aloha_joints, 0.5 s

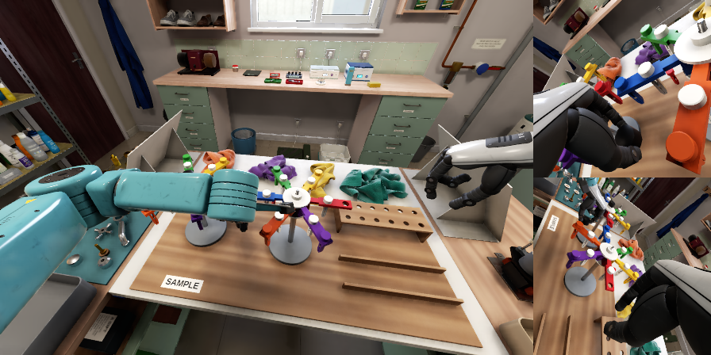R joints 97 74 -72 114 108 -72 -16, 420 -273 371, 0 0 -100, 54 84 0, 9, tips 15 29 124, 15 64 125, 6 43 74. L joints 77 29 -81 127 42 -115 108, 421 115 232, 0 0 -100, -91 -41 -1, 15, tips 15 -26 124, 15 -67 125, 6 -45 65. Torso joints 366. Base. Head 8 41. Camera 133 12 631, 75 10 -65, 14 -99 0
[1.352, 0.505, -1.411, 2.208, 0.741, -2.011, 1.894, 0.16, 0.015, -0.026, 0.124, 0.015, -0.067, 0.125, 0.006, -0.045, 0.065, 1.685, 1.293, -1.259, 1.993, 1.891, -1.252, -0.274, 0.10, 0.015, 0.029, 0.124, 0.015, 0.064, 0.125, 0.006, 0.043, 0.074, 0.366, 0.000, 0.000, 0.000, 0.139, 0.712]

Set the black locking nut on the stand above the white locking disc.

[1.745, 0.124, -1.600, 1.659, 1.160, -1.982, 2.229, 0.00, 0.015, -0.031, 0.123, 0.015, -0.062, 0.124, 0.006, -0.044, 0.066, 1.689, 1.293, -1.256, 1.992, 1.895, -1.256, -0.273, 0.09, 0.015, 0.029, 0.124, 0.015, 0.064, 0.125, 0.006, 0.043, 0.074, 0.364, 0.000, 0.000, 0.000, 0.139, 0.712]
